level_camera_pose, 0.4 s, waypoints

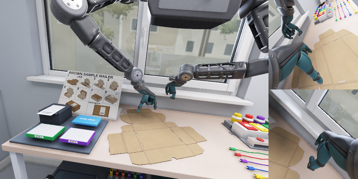R 258 245 765, 0 100 9, -16 -8 98, 30, tips 16 16 107, 16 78 108, 6 44 74, -10 40 66. L 100 283 626, -2 100 1, -88 -1 -47, 72, tips 15 12 123, 15 -105 124, 6 -44 75, -10 -40 66. Base. Camera 1230, 2 27 96, 100 -9 0
R564561441500600509484492598030t500500500i500500500m500500500r500500500 L525571407498600501412499453072t500500500i500500500m500500500r500500500 B500500500

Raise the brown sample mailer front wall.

R581574420500600503460498591030 L533587391499600500405499470072i500500501
